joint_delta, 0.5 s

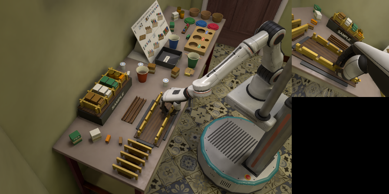R joints -79 22 101 -62 52 75, 282 603 68, 3 1 -100, 92 39 3, 15, tips 21 48 177, 34 84 179, 8 84 178, -14 58 90, -31 56 82. Torso joints 461. Base. Camera -298 1282 1188, 50 -44 -75, -64 -77 1

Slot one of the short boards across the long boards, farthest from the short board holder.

R508488468550536415501t500500500i500499500m500500500r500500504l501500503
